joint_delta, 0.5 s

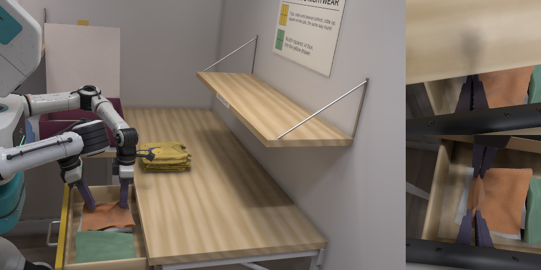R joints 104 -8 -109 110 -104 77 -57, 346 79 736, 38 -1 -93, -2 -100 0, 8. L joints 94 23 -102 93 -85 80 -112, 456 77 734, -3 0 -100, -1 -100 0, 3. Torso joints 206. Base. Camera 346 -1172 1504, 27 89 -36, 96 -26 9

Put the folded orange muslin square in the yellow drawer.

R505502506504504501495519 L503503502502503504499510 B500500500
